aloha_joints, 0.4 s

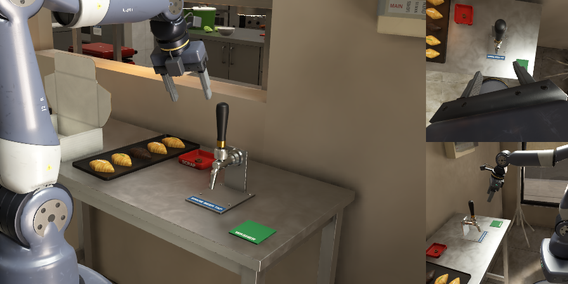R joints 11 3 88 0 64 157, 474 -79 305, 41 -8 -91, 17 -97 16, 70. Torso joints 483. Base. Camera -499 -627 576, 85 42 -33, 46 -89 3
[0.192, 0.060, 1.529, 0.006, 1.117, 2.746, 0.64, 0.483, 0.000, 0.000, 0.000]

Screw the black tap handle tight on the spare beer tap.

done
